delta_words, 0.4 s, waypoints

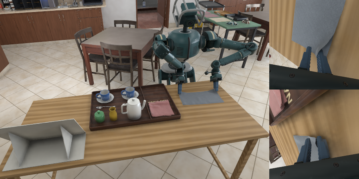R 328 838 1184, -9 76 -64, -4 64 77, 16. L 623 836 1203, -6 76 -64, -4 64 77, 16. Base. Camera 863, -2 56 83, 100 4 0

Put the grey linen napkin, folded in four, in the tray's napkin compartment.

R left 2 up 4 away 1 tipaway 2 L right 1 up 4 tipaway 2 cw 1 tipleft 1
